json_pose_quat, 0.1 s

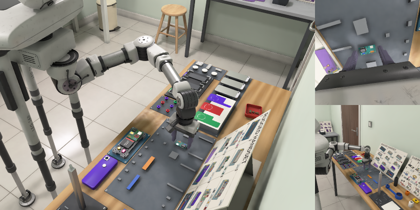R 752 18 28, 0 -1 -100, -98 17 0, 60. Base. Camera 918 -726 870, -26 71 -65, 93 37 3
{"arm": {"position": [0.752, 0.018, 0.028], "rotation": [0.003, 0.643, -0.766, 0.002], "gripper": 0.060}, "base": [0.000, 0.000, 0.000]}

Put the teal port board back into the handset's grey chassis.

{"arm": {"position": [0.752, 0.018, 0.024]}}
